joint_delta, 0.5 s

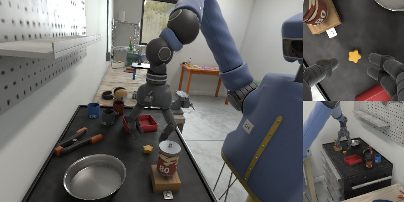R joints 147 12 -123 116 -48 42 -140, 592 49 76, -1 1 -100, 90 -44 -1, 59, tips 0 -42 176, 15 40 178, -15 40 178. Torso joints 495. Camera 685 535 385, -16 -92 -36, -99 13 10

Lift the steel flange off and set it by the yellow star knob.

R555470529431474601485501t500500500i500500500m500500500
